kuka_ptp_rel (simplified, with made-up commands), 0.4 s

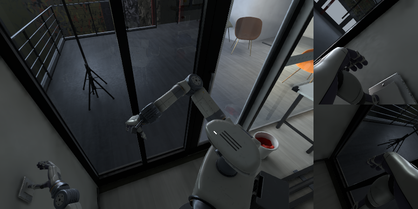R joints 124 20 -92 103 -94 87 -96, 501 11 1258, 0 0 -100, 100 0 0, 96, tips 15 -12 123, 21 106 124, 4 106 125, -13 107 122, -28 104 102. L joints 65 58 -57 85 13 -21 -29, 772 427 1212, 83 56 0, -56 83 0, 70, tips 15 -4 124, 21 -89 126, 4 -89 126, -12 -90 122, -27 -91 108. Torso joints 752. Base. Camera 102 370 1915, 43 -62 -66, -84 -54 -4

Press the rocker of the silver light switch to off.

R: PTP_REL {A1 -0.17, A2 -0.57, A3 -0.15, A4 -0.72, A5 -0.08, A6 -0.06, A7 -0.22}
L: PTP_REL {A1 0.92, A2 -0.44, A3 -0.99, A4 -2.65, A5 1.32, A6 2.08, A7 -0.99}
L: GRIP(70.7)
